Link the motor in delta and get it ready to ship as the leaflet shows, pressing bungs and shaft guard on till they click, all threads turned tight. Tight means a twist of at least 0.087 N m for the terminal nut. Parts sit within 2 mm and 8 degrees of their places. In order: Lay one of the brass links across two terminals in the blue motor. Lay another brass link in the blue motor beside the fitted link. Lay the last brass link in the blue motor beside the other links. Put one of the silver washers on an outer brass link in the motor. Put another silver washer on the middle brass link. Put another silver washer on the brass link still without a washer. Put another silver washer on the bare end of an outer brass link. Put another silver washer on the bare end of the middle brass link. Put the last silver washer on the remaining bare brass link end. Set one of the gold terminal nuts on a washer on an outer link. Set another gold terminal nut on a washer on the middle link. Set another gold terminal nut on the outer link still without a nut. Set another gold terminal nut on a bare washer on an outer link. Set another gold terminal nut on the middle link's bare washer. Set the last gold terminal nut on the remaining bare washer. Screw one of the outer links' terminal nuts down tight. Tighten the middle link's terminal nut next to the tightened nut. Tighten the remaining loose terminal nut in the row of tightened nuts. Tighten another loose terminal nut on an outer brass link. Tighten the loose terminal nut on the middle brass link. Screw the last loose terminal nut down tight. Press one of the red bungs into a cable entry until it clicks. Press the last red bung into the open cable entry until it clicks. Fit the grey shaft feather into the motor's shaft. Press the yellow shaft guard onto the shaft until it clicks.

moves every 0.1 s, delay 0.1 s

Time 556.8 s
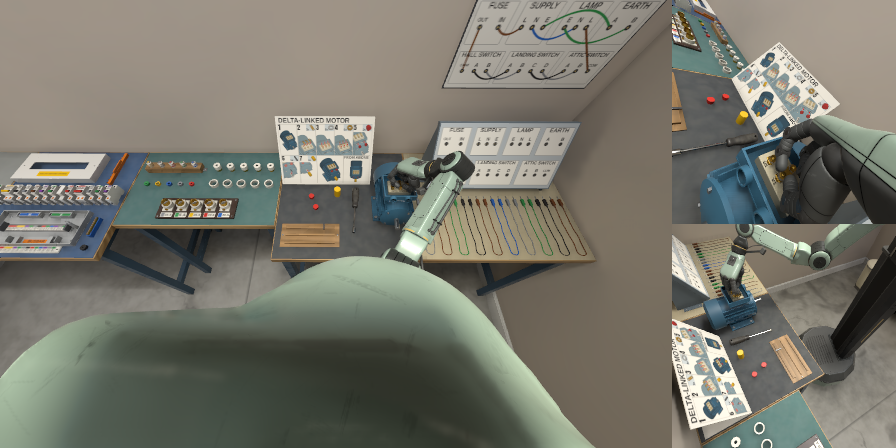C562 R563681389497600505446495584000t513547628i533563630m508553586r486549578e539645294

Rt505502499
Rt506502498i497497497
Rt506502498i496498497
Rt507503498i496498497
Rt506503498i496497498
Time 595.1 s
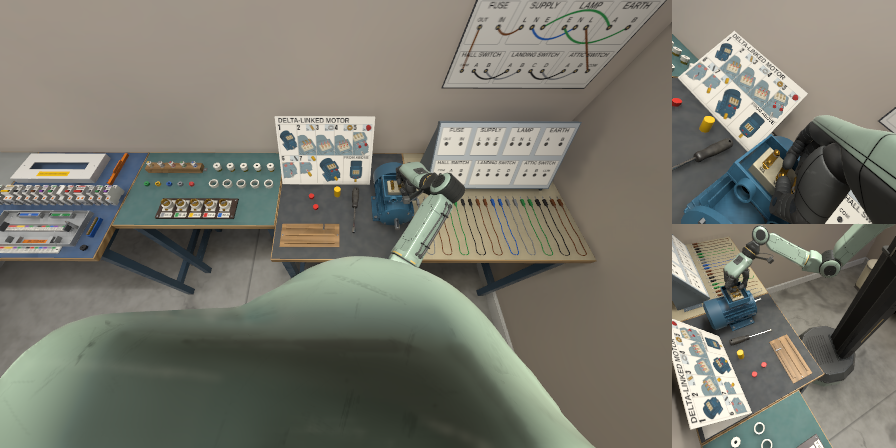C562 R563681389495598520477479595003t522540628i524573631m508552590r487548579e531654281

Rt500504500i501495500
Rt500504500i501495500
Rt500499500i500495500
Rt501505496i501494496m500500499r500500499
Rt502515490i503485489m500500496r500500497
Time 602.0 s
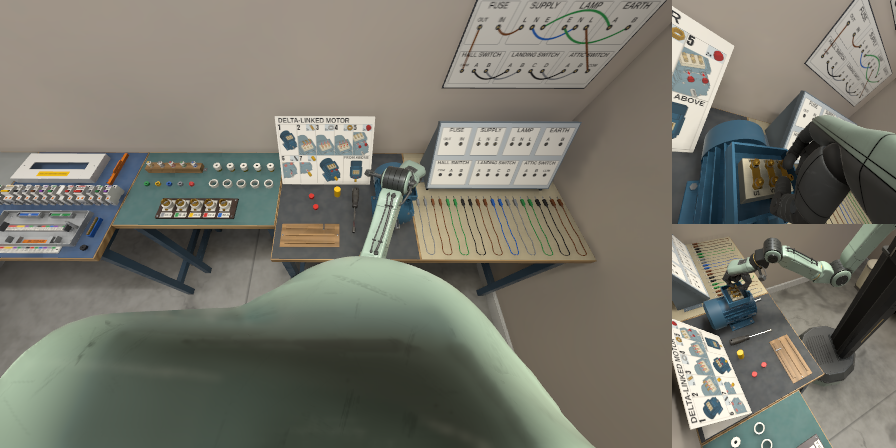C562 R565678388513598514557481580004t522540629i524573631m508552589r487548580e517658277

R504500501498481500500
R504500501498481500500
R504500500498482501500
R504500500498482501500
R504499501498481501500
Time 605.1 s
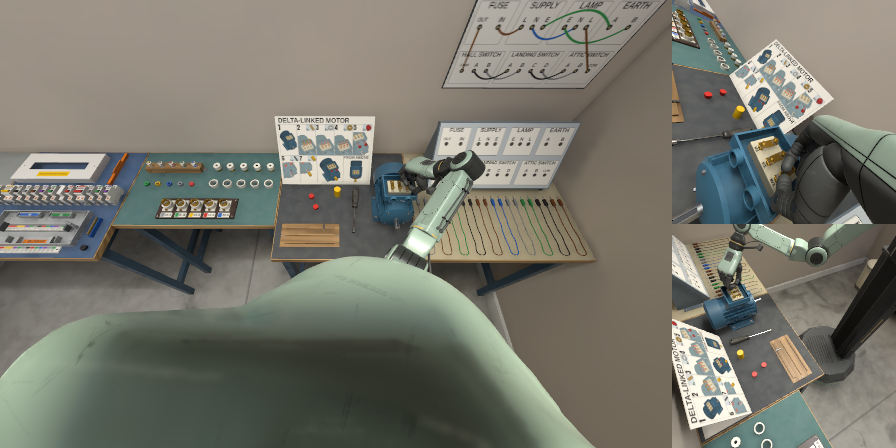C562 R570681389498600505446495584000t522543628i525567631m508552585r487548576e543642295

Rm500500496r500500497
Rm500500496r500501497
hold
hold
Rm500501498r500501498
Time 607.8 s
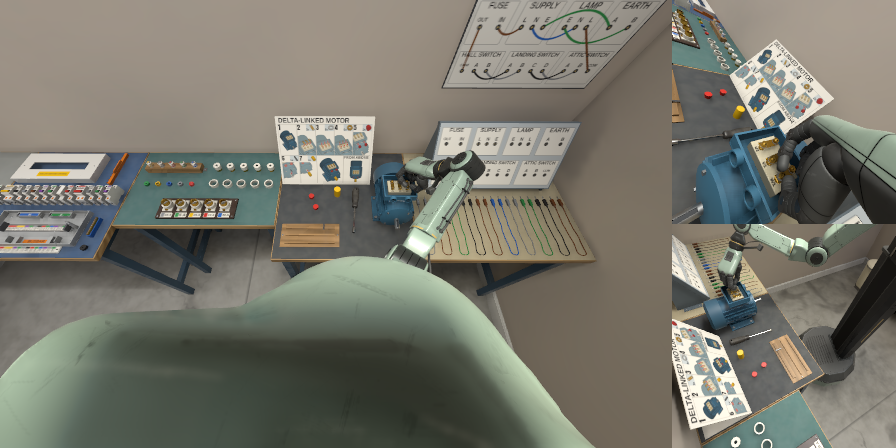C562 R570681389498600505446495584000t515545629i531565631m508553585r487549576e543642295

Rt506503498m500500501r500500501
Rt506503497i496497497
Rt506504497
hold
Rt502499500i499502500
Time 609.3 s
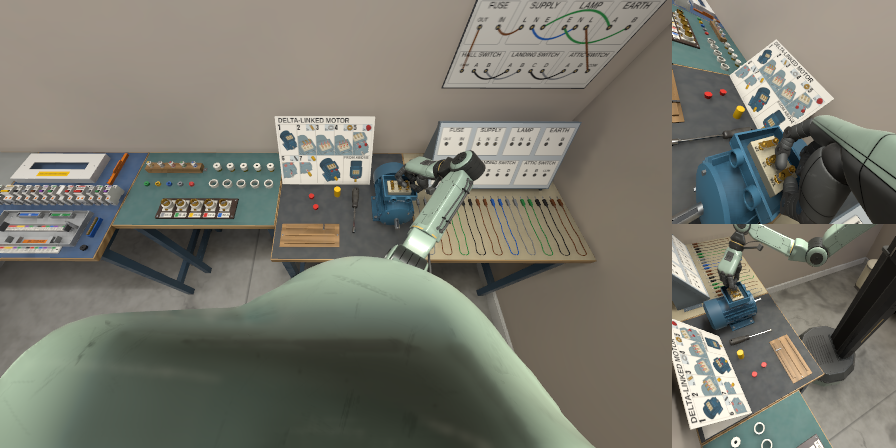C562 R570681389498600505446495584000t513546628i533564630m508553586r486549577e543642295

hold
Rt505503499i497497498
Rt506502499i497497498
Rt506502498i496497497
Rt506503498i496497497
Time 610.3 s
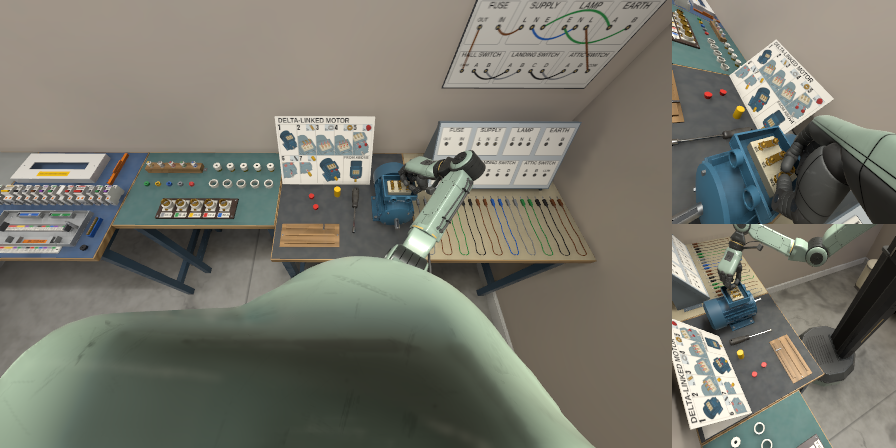C562 R570681389498600505446495584000t522543629i525567631m508553586r486549577e543642295

Rt501495499i499505500
Rt499496500i501504500
Rt495498500i505502500
R500499500t491502500i509498500
Rt489504500i509496500
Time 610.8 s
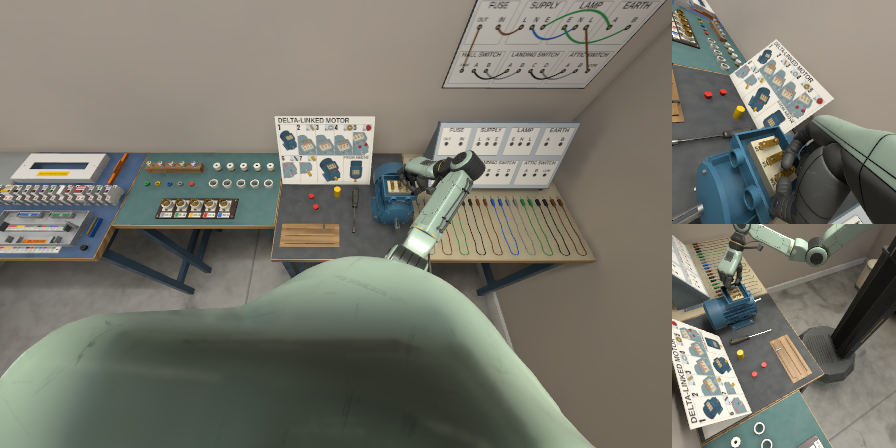C562 R570681389498600505446495584004t520539628i528571631m508553586r486549577e543642295

Rt493505500i505495500
Rt499506500i500494499
Rt504507499i496493498
Rt506507499i496494498
Rt505503499
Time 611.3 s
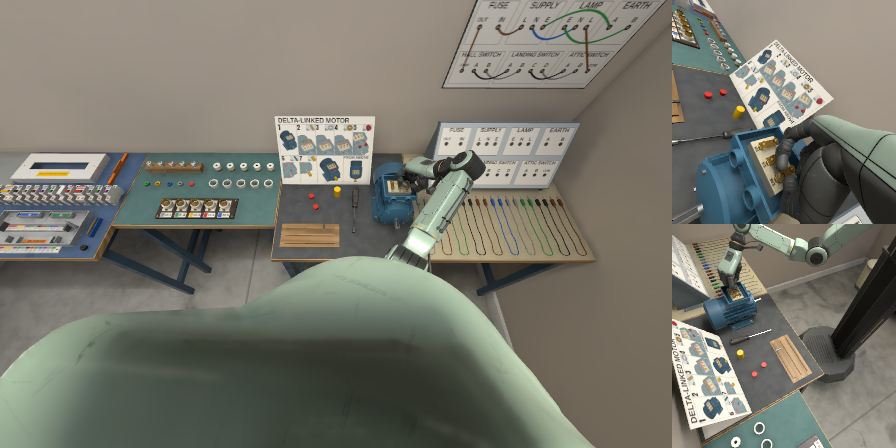C562 R570680389498600505446495584000t513547628i533564630m508553586r486549577e543642295

Ri497497499
Rt506502499i497497498
R500501500i497497498
Rt506503498i497497497
Rt506503498i496497498
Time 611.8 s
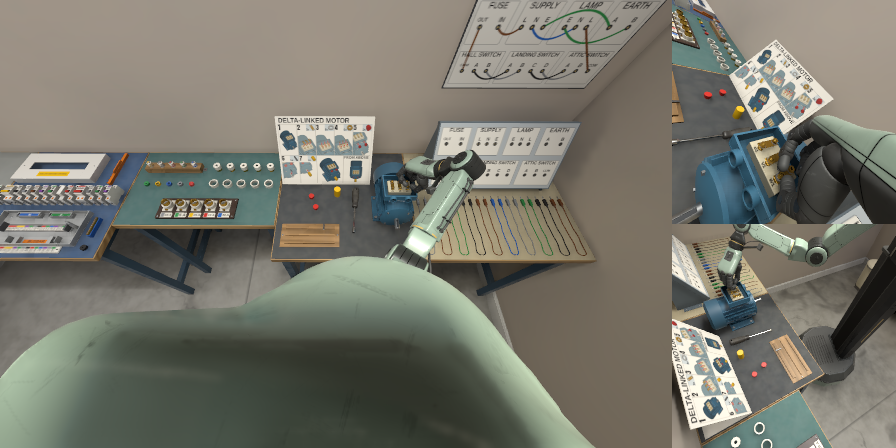C562 R571680389498600505446495584000t517545629i530566631m508553586r486549577e543642296

Rt506503497
Ri497496498
Rt504504498
Rt501498500i499502500
Rt501496500i499505500
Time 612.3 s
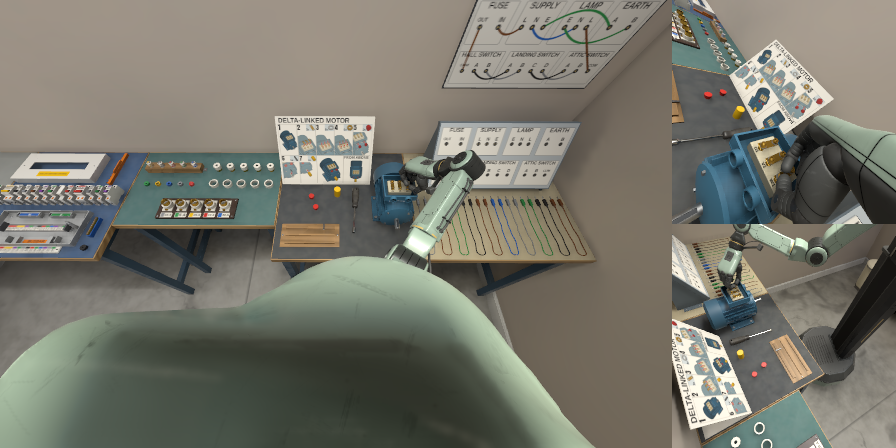C562 R570680389498600505446495584000t522543629i525566631m508553586r486549577e543642295

Ri500506500
R500499500t496497500i503504500
Rt492500500i508499500
Rt489503500i509496500
Rt492505499i507495499
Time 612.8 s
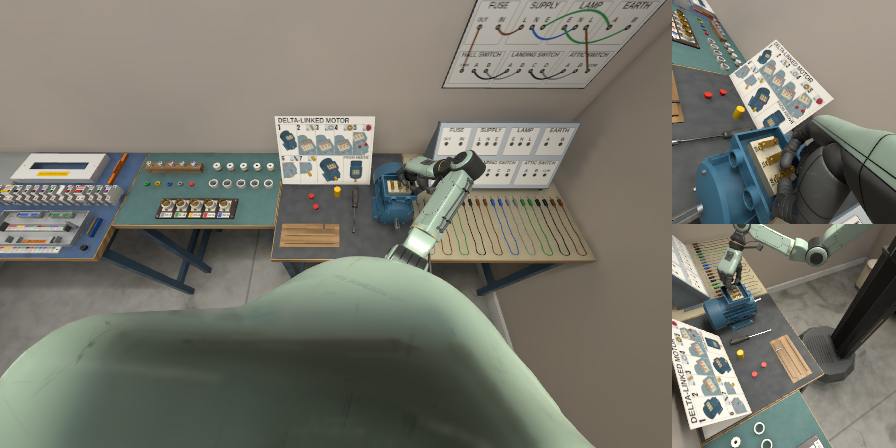C562 R570680389498600505446495584003t517539629i530571631m508553586r486549577e543642295

Rt497506499i502495499
Rt502506499i498494499
Rt505507499i496493499
Rt505504500
Ri497497498
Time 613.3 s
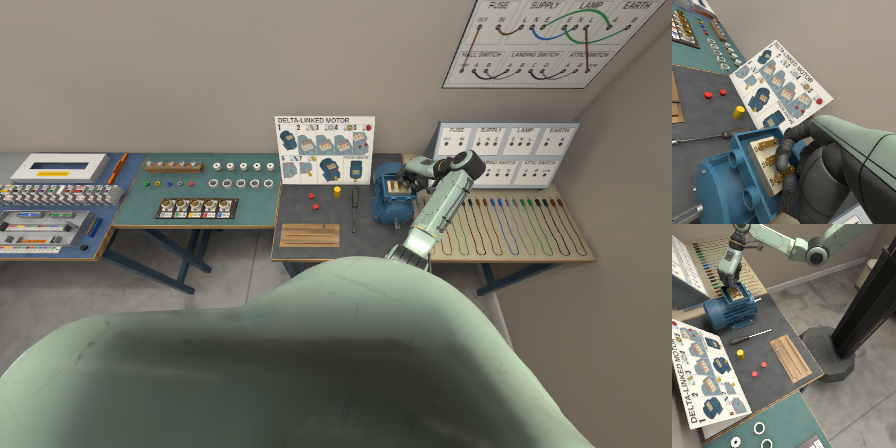C562 R570680389498600505446495584000t513547628i532564631m508553586r486549577e543642296

Rt505503499
Rt506502498i497497497
Rt506502498i496497497
Rt507502497i496497497
Rt506503498i496497498
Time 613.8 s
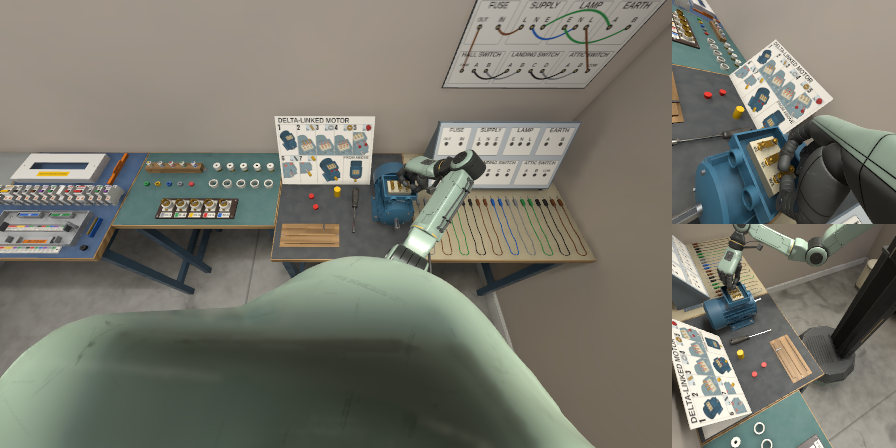C562 R570680389498600505446495584000t518545629i529566631m508553586r486549577e543642295

Rt505504498
Rt504504498
Rt502499499i499501499
Rt501496499i499504499
Rt500495500i499505500
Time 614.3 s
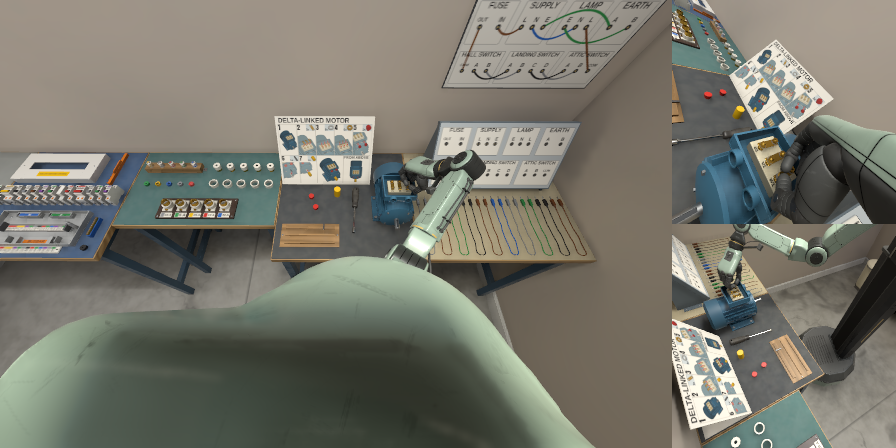C562 R570680389498600505446495584000t523543628i525567631m508553586r486549577e543642295

Rt498496500i502504500
Rt494499500i506501500
Rt490503500i509497500
Rt490505500i509496500
Rt494505500i504495500
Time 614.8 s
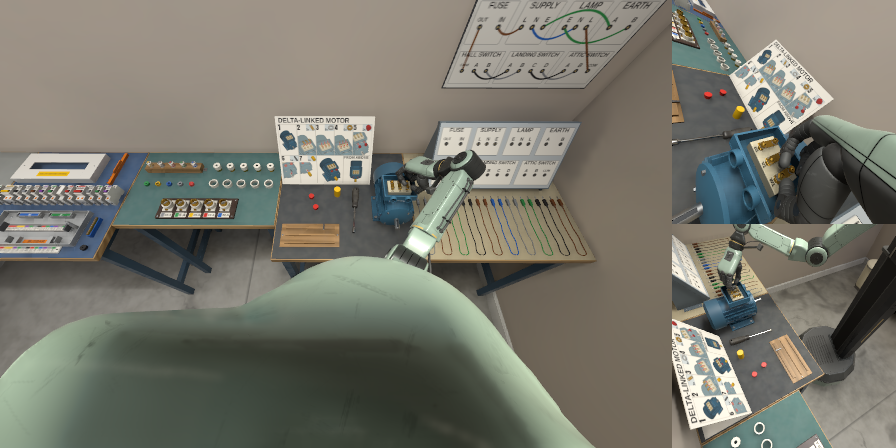C562 R570680389498600505446495584002t515541628i532570631m508553586r486549577e543642295

Rt500506500i499495499
Rt505506499i496493498
Rt506506499i496494498
Rt504503499
Rt505503499i497497499
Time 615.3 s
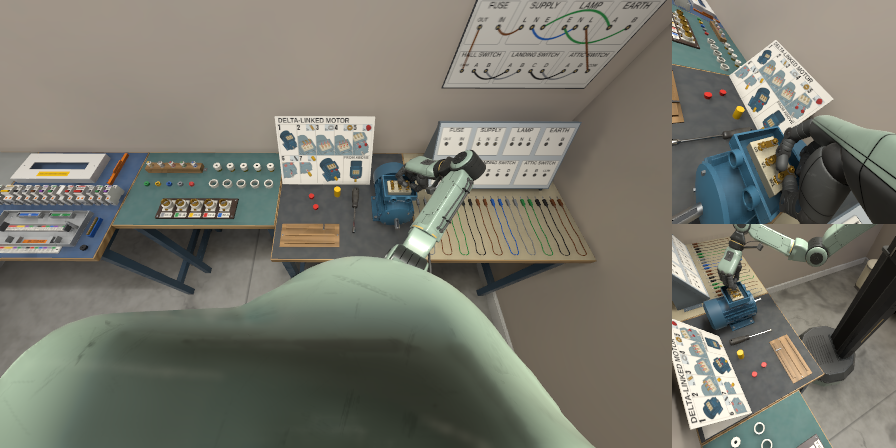C562 R570680389498600505446495584000t514547628i532564631m508553586r486549577e543642295

Rt505502498i496497498
Rt506502498i496497498
Rt506503497i496497497
Rt506503498
Rt505504498i497497498
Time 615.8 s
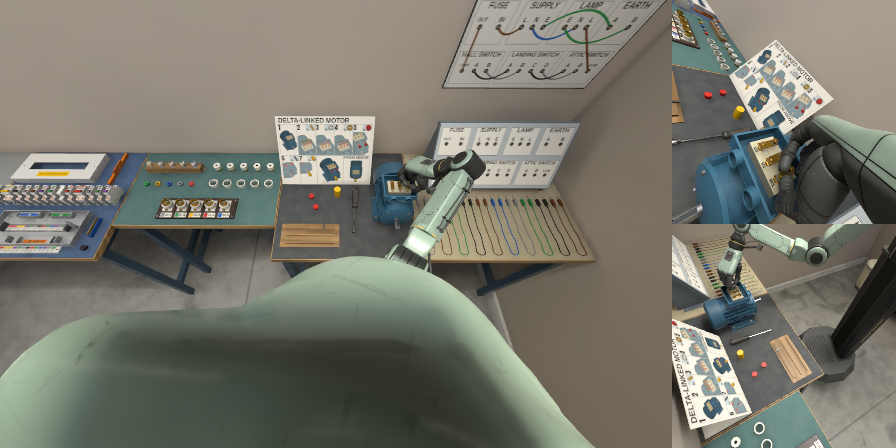C562 R570680389498600505446495584000t519544628i527566631m508553586r486549577e543642295

Rt505504498
hold
Rt502502498i500498498
Rt501497499i500503499
Rt501495499i500505499
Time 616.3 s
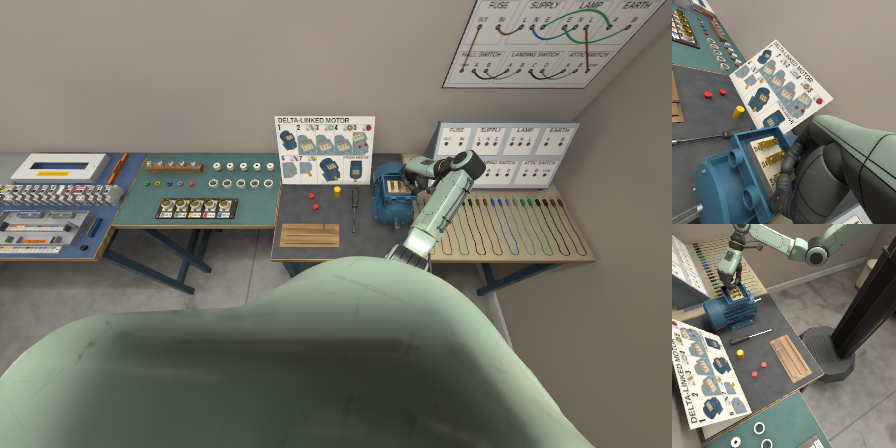C562 R570680389498600505446495584000t522543628i525567631m508553586r486549577e543642295

Rt500495500
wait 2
Rt499500500i501501500
Rt500501500i500501500
Ri499501500m500500502r500500501
Rt500500501i499501500m500499504r500499503
Ri499501500
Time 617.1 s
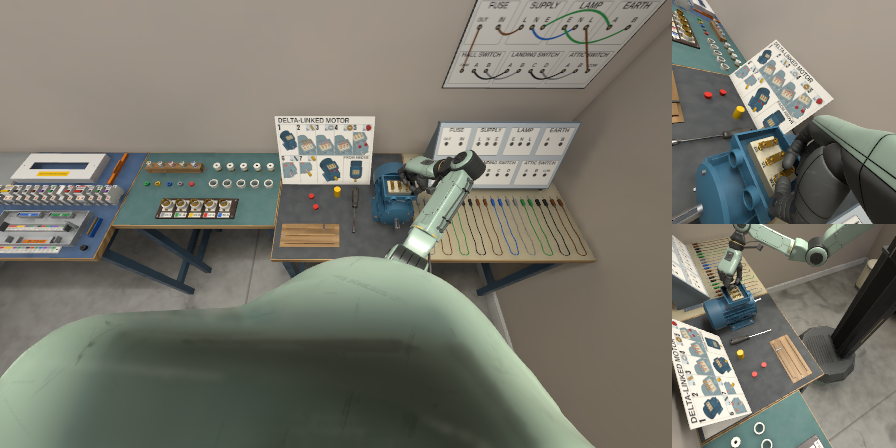C562 R570680389498600505446495584004t523539628i525572630m508553586r486549577e543642295

R500501500
R500502500
R500502500
hold
hold
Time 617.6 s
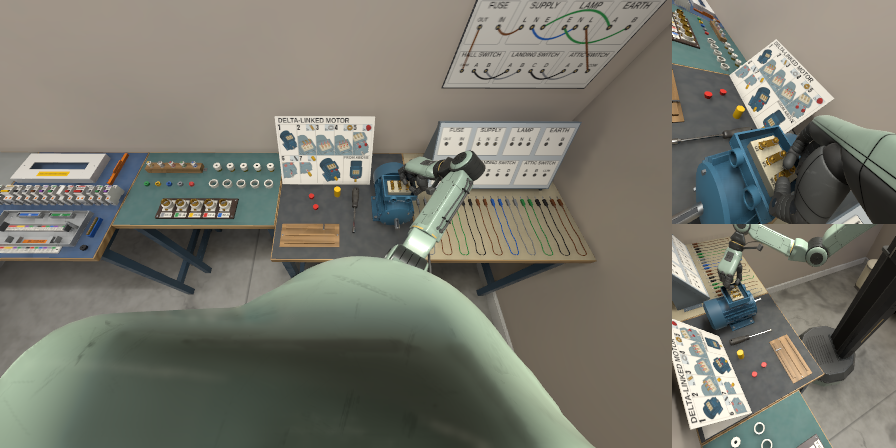C562 R570681389498600505446495584005t523539629i524574630m508552590r487548580e543642295

Rt500502500i500498500
Rt500505500i501495500
hold
Rt500504500i501495500
Rt499503500i500495500
Rt500498500i500495500
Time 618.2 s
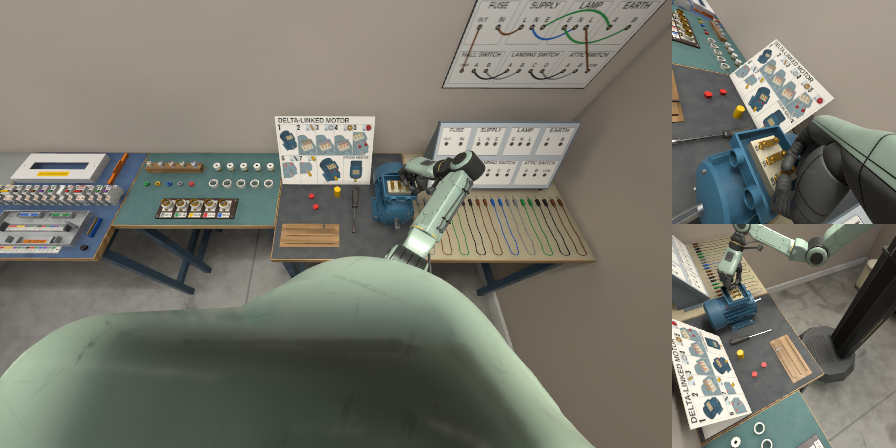C562 R571681389498600505446495584000t523543629i525568631m508552590r487548580e543642295

Rt500500499i500499499m500500499r500500499
Rt501503498i501498498m500500496r500500497
Rr500500496
Rt500504499i500497499m500500496r500500496
Rm500500496r500500496
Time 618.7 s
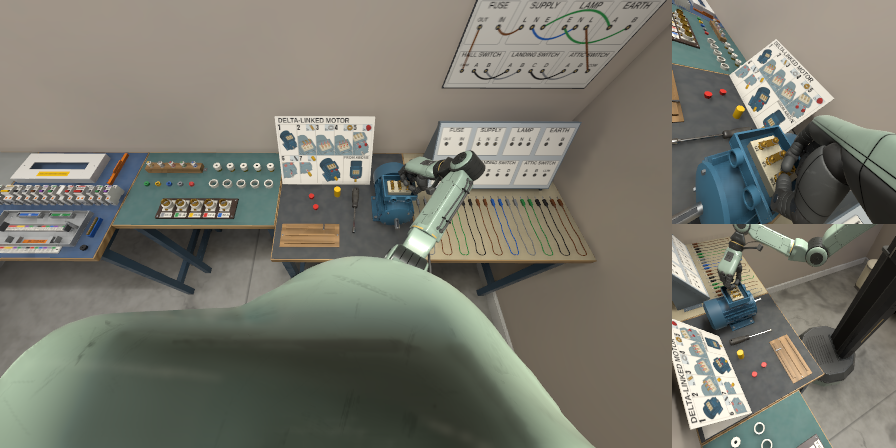C562 R570681389498600505446495584000t523543628i525567630m508552586r487548577e543642295

Rm500500496r500500497
Rm500500496r500501497
hold
Rm500500497r500501497
hold
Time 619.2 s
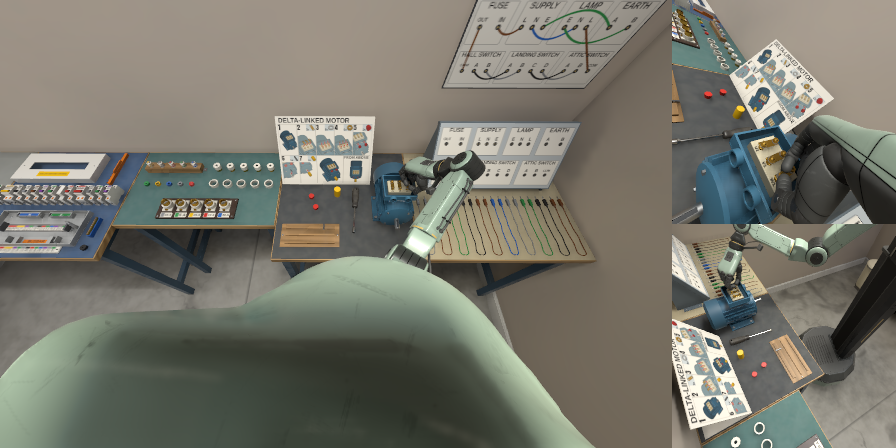C562 R570681389498600505446495584000t522543629i525567631m508552581r487549572e543642295

Rm500501498r500501498
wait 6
Rt500501499i500499499m500500502r500500501
Rt500496500i501504500m500500503r500499503
Rt498495500m500500504
Rt495497500i505503500r500500503
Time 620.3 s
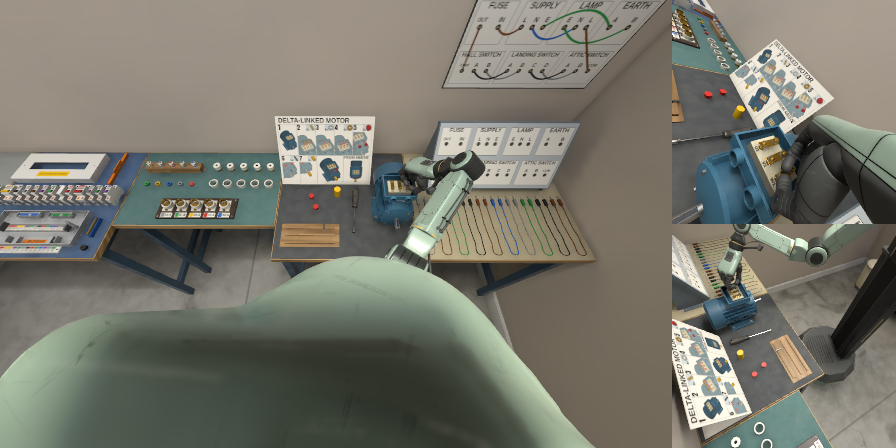C562 R570681389498600505446495584000t522542628i525569630m508553581r487549571e543642295

R500500500t491501500i508499500m500500503r500500503
Rt490505500i509496500
Rt493506500i505495500m500500502
Rt499506500i501495500r500500501
Rt504506500i497494499m500500501r500500501
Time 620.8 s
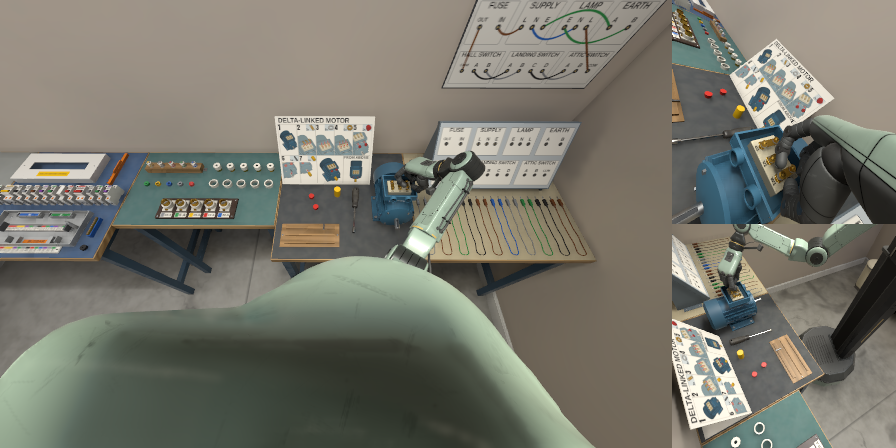C562 R571681389498600505446495584000t511545629i535566631m508553584r487549575e543642295

Rt506506499i495494498m500500501
Rt505503499r500500501
Rt505502499m500500501r500500501
Ri497496497
Rt506503498i497497497r500500501
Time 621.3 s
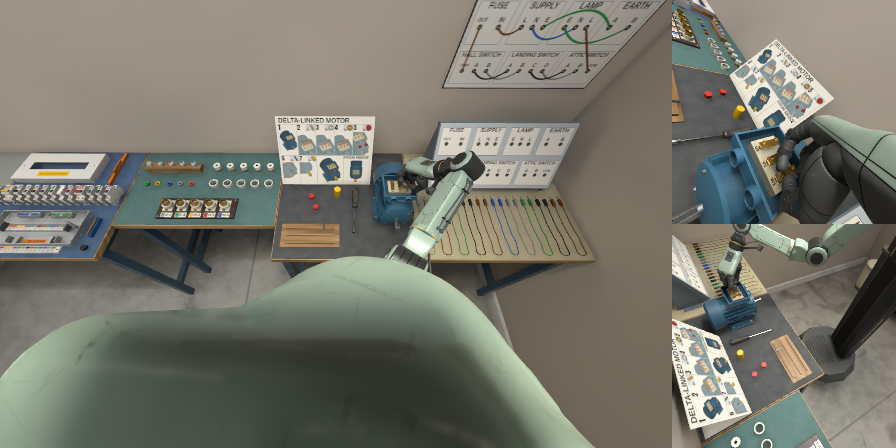C562 R570681389498600505446495584000t515547629i532564631m508553586r486549576e543642295

Rt506502498i496497498m500500501
Rt507502497i496497497
Rt507503497i496496497
Rt506504498
Rt505504498i499496498
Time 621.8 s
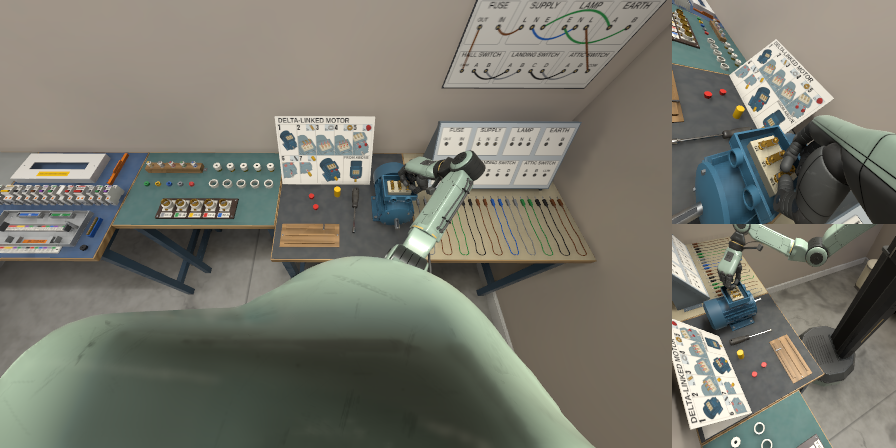C562 R571681389498600505446495584000t520544629i525567631m508553587r486549577e543642295

Rt503499500i500501500
Rt502496500i500504500
Rt500495500i499505500
Rt496496500i502504500
Rt492500500i507500500
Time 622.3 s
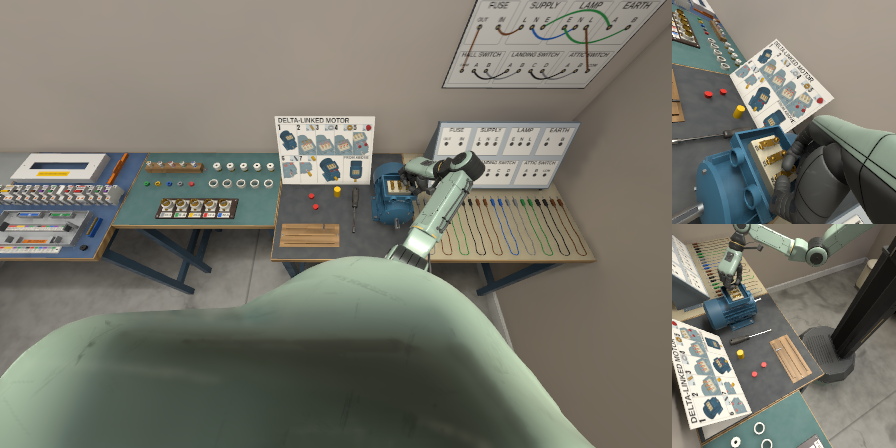C562 R571681389498600505446495584003t523540629i524571631m508553587r486549577e543642295

Rt489504500i510496500
Rt490506500i508495500
Rt496506500i503494500
Rt502506499i499494498
Rt506507499i496493498
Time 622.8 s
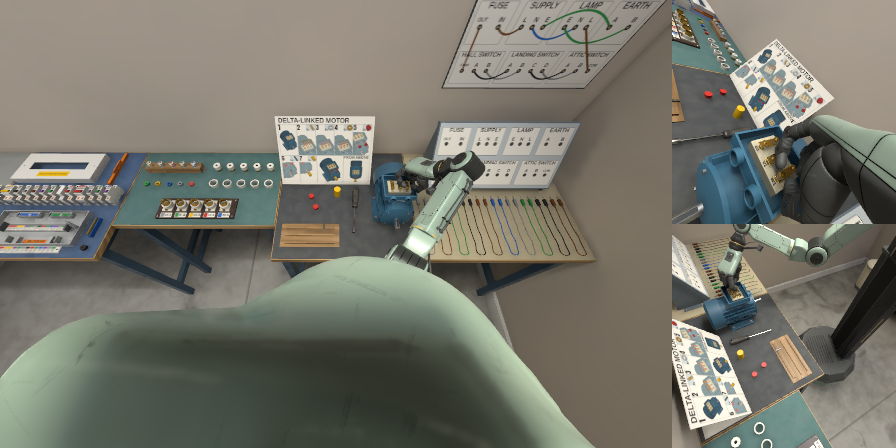C562 R570681389498600505446495584000t511545629i535565631m508553587r486549577e543642295

Rt506505499i496495498
hold
Rt505502499i496497498
Rt506502498
Rt507502498i496497497
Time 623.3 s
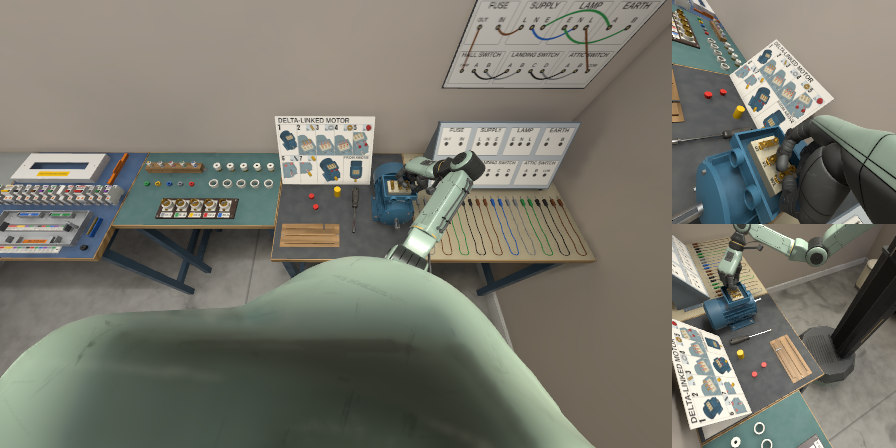C562 R571681389498600505446495584000t514546629i531565632m508553587r486549577e543642295

Rt507503498i496497497
Rt507503497i496497497
hold
Rt506504498
Rt503500500i499500500
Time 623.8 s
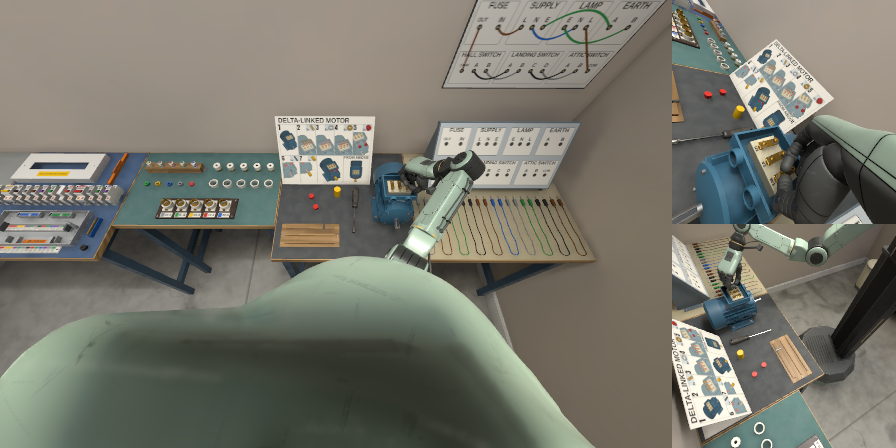C562 R571681389498600505446495584000t521544629i525567631m508553587r486549577e543642296

Rt502497500i499503500
Rt501495500i499505500
Rt498496500i501504500
Rt493499500i505501500
R500499500t490503500i509497500
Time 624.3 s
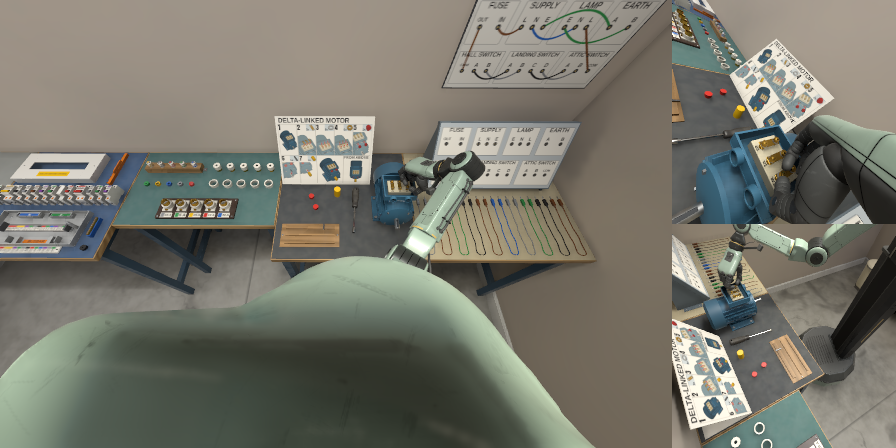C562 R570681389498600505446495584004t522539629i525571631m508553587r486549577e543642295

Rt489505500i509495500
Rt494506500i505495500
Rt499506499i500495499
Rt504506499i496494498
Rt506506499i496494498
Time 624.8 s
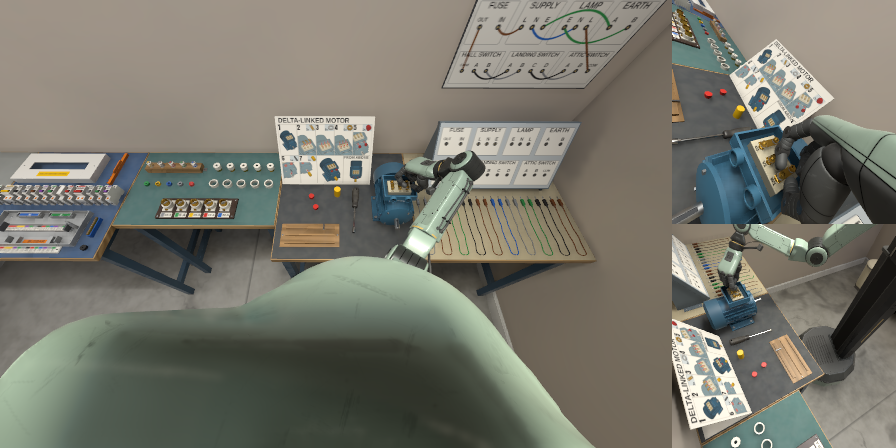C562 R571681389498600505446495584000t511547629i534564630m508553587r486549577e543642295

Rt505503500i497496499
Rt505502499
Rt506502499i497497498
Rt506502498i496497497
Rt507502498i496497497
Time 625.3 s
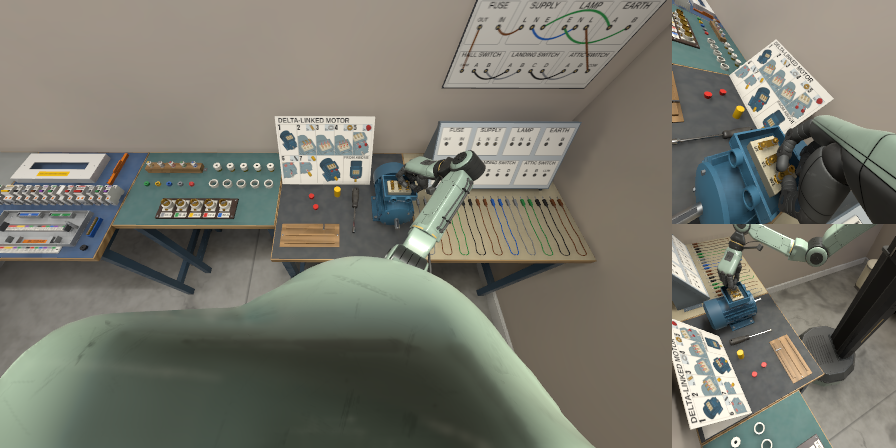C562 R571681389498600505446495584000t515546630i531565632m508553587r486549577e543642295

Rt507503497i496497497
Rt506503497i496496497
Rt506504498
Ri499496498
Rt502498500i500502500
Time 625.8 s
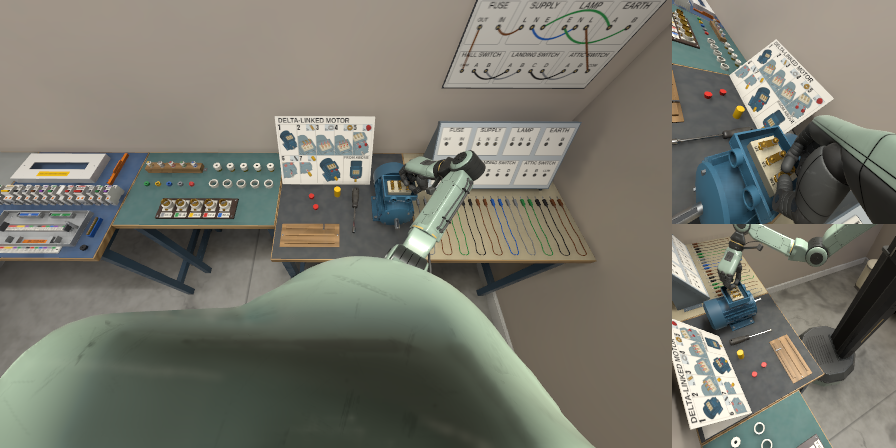C562 R571681389498600505446495584000t521544629i525567631m508553587r486549577e543642295

Rt501495500i499505500
Rt500495500i500505500
Rt496497500i504503500
R500499500t492501500i508499500
Rt489505500i510495500
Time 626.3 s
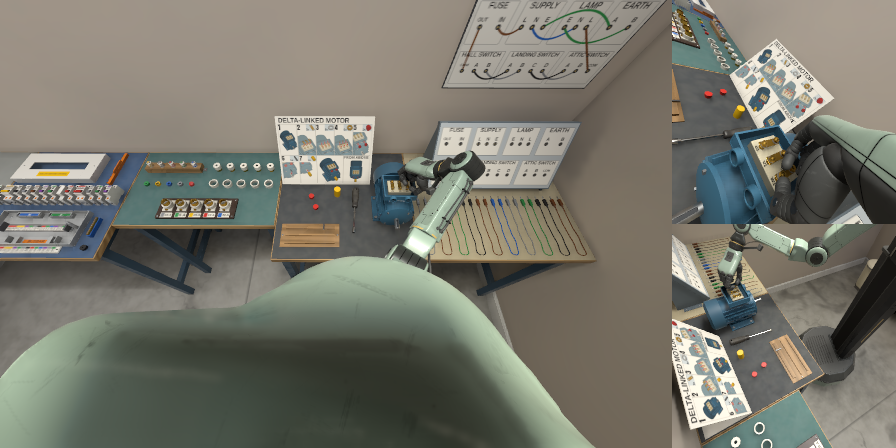C562 R571681389498600505446495584004t521539629i527571631m508553587r486549577e543642295

Rt491506500i506494500
Rt497506499i502494499
Rt503506499i498494499
Rt506506499i496494498
hold
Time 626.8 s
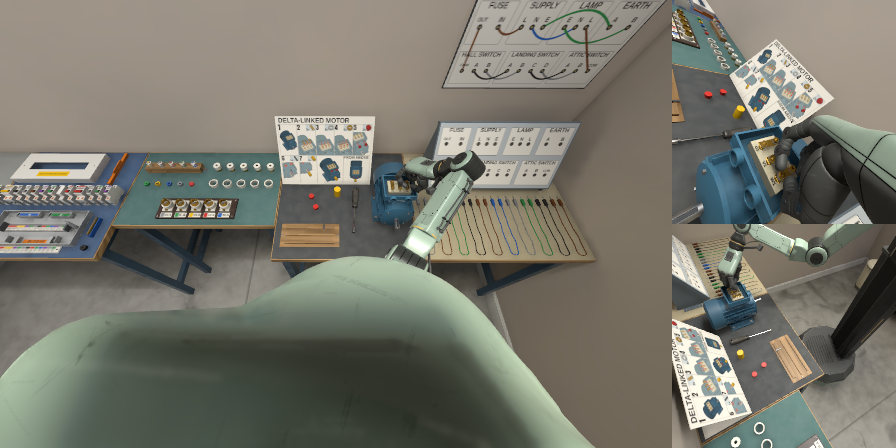C562 R571681389498600505446495584000t513547628i534563630m508553587r486549577e543642295

Rt504503499i496497498
Rt505502499
Rt506502498i496497497
Rt506502498i496497497
Rt506503498i496497497
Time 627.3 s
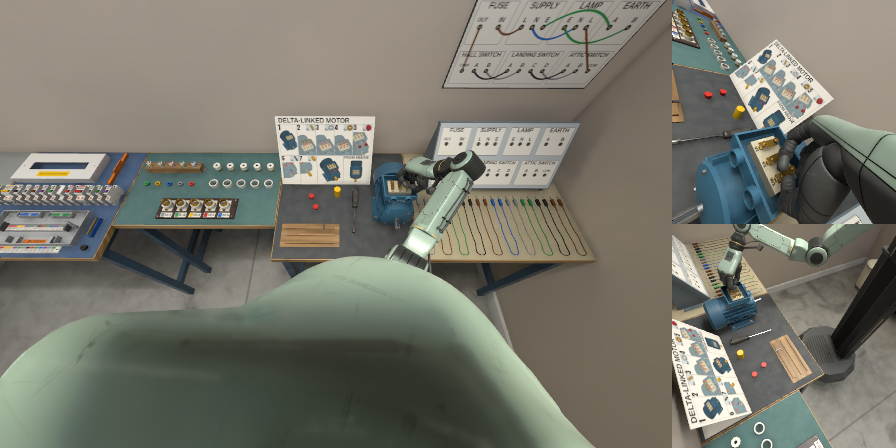C562 R571681389498600505446495584000t516545629i530566632m508553587r486549577e543642295

Rt506503497i496496497
Rt506504498
Rt505504498i499496498
Rt503499500i500501500
Rt502496500i500504500
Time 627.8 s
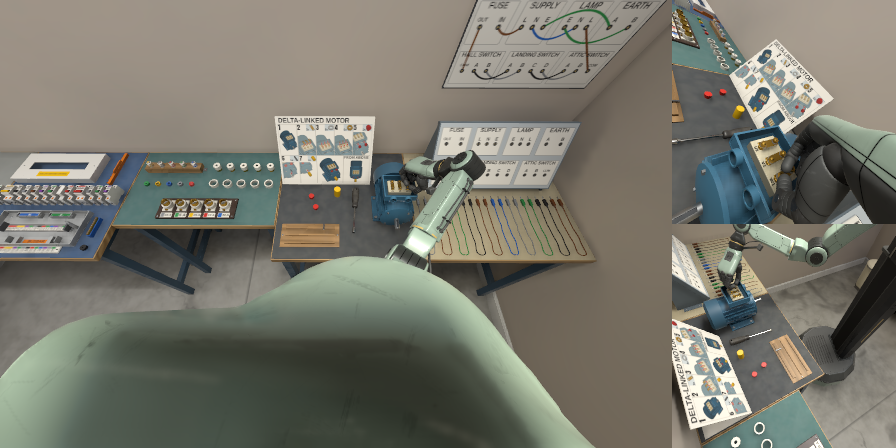C562 R571681389498600505446495584000t522544629i525567631m508553587r486549577e543642295

Rt501495500i500505500
Rt497496500i501504500
Rt493500500i506500500
Rt489503500i509496500
R500499500t490506500i509495500
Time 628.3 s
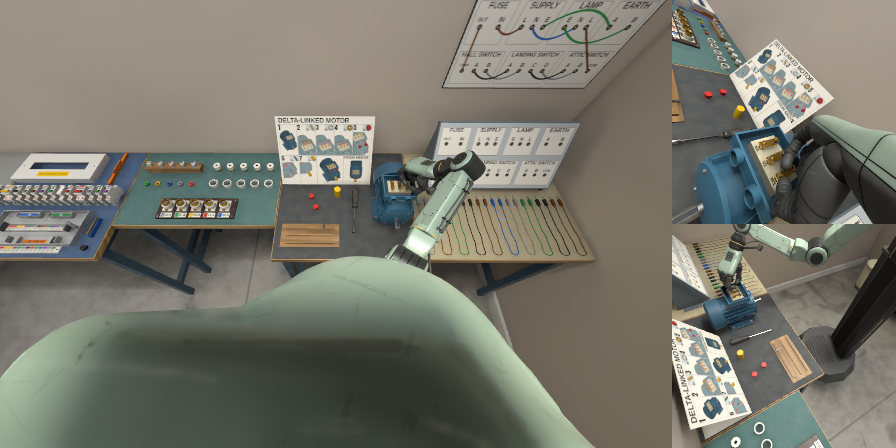C562 R571681389498600505446495584003t518540629i529571631m508553587r486549577e543642295

Rt495506499i504495499
Rt501506499i500495499
Rt505506498i496493498
Rt505506499i495494498
Rt504503500
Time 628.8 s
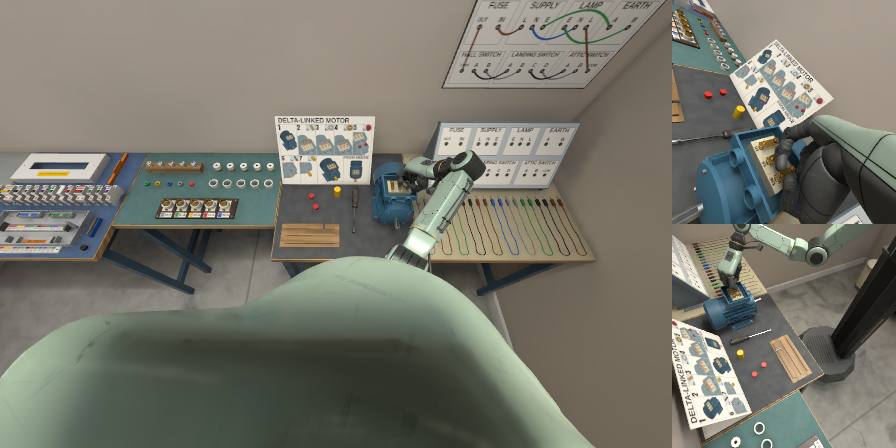C562 R571681389498600505446495584000t513548628i533563631m508553587r486549577e543642295

Rt505502499i497497498
Rt506502498i497497497
Rt506502498i496497497
Rt506503498
Rt506503498i497496497
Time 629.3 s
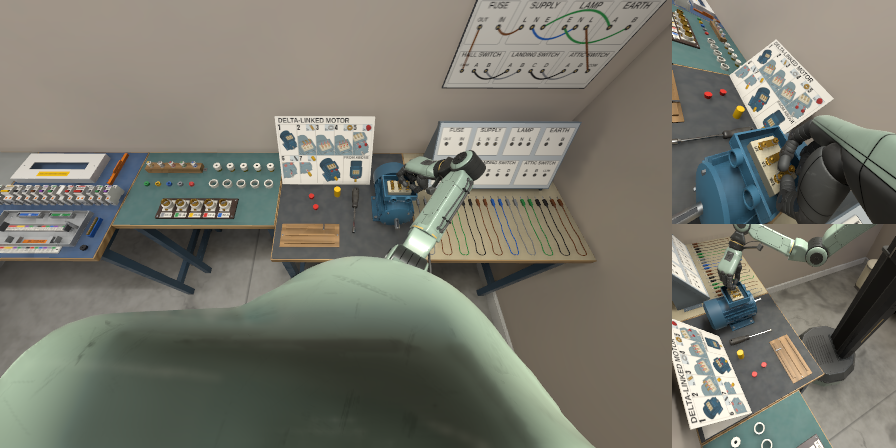C562 R571681389498600505446495584000t517545629i529566632m508553587r486549577e543642295

Rt506503498i497496497
R500500500
Rt504504498
Rt501497499i499502499
Rt501495499i500505499
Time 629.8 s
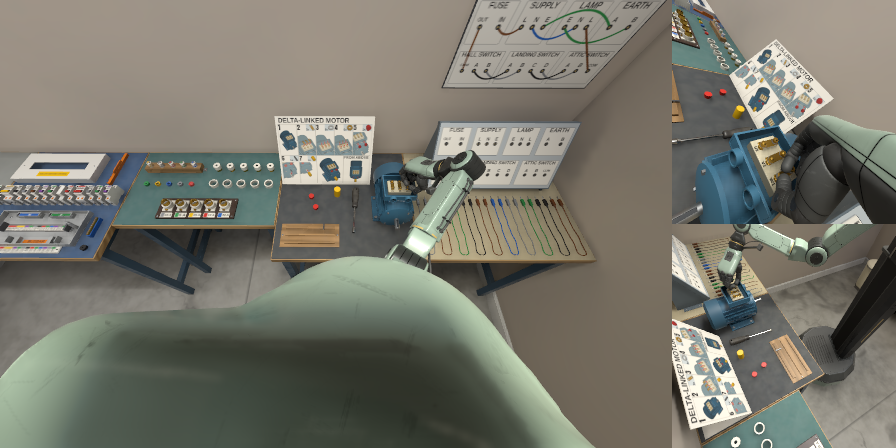C562 R571681389498600505446495584000t522544629i525567631m508553587r486549577e543642295

Rt499495500
Rt495498500i504502500
Rt490502500i508498500
Rt489505500i510495500
Rt493506500i506495500
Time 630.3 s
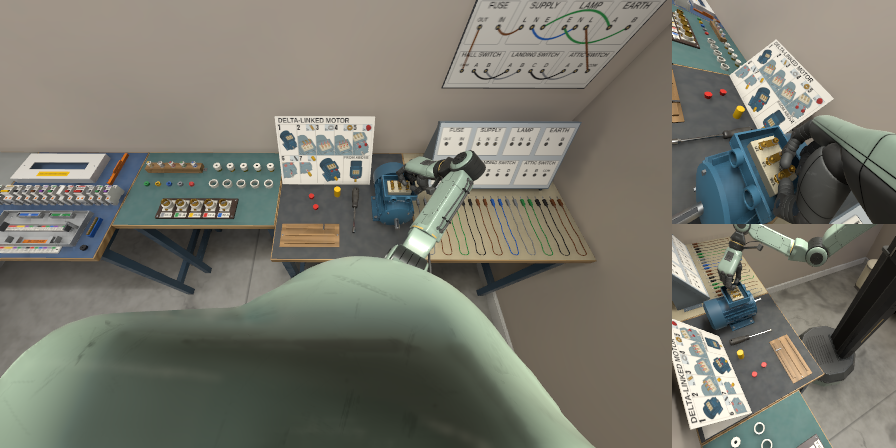C562 R570681389498600505446495584002t516541629i531570630m508553587r486549577e543642295

Rt499506500i502495500
Rt504506499i497494499
Rt505506499i495493499
Rt505503499i496496498
Ri497497498
